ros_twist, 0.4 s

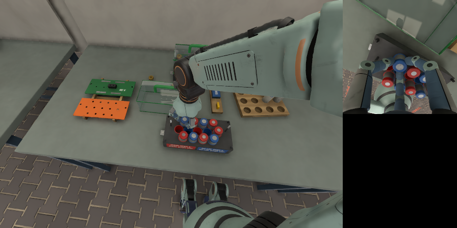R 308 196 934, 0 0 -100, 1 -100 0, 26, tips 0 -21 146, 18 10 146, -18 10 146. Base. Camera 45 218 1417, 50 6 -86, 12 -99 0

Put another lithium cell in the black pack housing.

twist: {linear: {x: 0.000, y: 0.000, z: 0.001}, angular: {x: 0.00, y: 0.00, z: 0.00}}
gripper: {position: 0.033}
thumb: {thumb_x: 0.000, thumb_y: -0.044, thumb_z: 0.016}
index: {index_x: 0.053, index_y: 0.030, index_z: 0.023}
middle: {middle_x: -0.052, middle_y: 0.030, middle_z: 0.023}
cmd_vel: {linear: {x: 0.000, y: 0.000}, angular: {z: 0.000}}
